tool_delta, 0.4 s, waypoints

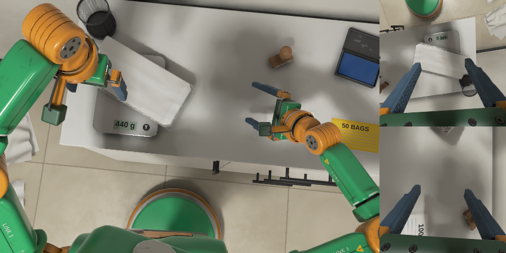R 160 877 202, -43 77 48, 13 -47 87, 80. L -162 630 169, -2 100 -3, -99 -2 17, 80. Camera 953, 0 99 16, 100 0 0

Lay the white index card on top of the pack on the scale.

R407465461550478515500 L500500500
